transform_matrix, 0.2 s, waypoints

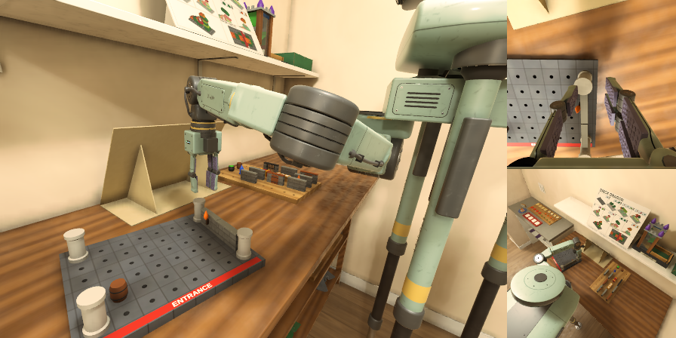R 638 165 122, 1 0 -100, -38 -93 0, 41. Base. Camera 254 662 355, 41 -87 -28, -90 -44 6
matrix: 0.925 -0.379 0.008 0.638 -0.379 -0.925 -0.001 0.165 0.008 -0.002 -1.000 0.122; gripper: 0.041
base: 0.000 0.000 0.000

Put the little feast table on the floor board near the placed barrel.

matrix: 0.934 -0.356 0.006 0.629 -0.356 -0.934 0.003 0.114 0.004 -0.004 -1.000 0.131; gripper: 0.038
